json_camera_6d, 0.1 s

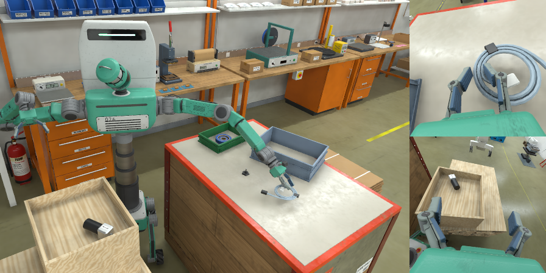R -822 -7 1558, 39 83 -40, -87 18 -46, 116. L 467 269 1782, 59 79 -15, -64 35 -68, 25. Base. Camera 2041, 6 -87 -50
{"right": {"position": [-0.822, -0.007, 1.558], "rotation": [0.314, -0.525, -0.791, -0.867, 0.181, -0.464], "gripper": 0.116}, "left": {"position": [0.467, 0.269, 1.782], "rotation": [0.486, -0.503, -0.715, -0.641, 0.351, -0.682], "gripper": 0.025}, "base": [0.000, 0.000, 0.000]}

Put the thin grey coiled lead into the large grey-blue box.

{"right": {"position": [-0.821, -0.007, 1.558], "rotation": [0.313, -0.525, -0.791, -0.867, 0.182, -0.464], "gripper": 0.116}, "left": {"position": [0.468, 0.263, 1.782], "rotation": [0.488, -0.503, -0.713, -0.640, 0.349, -0.685], "gripper": 0.000}, "base": [0.000, 0.000, 0.000]}
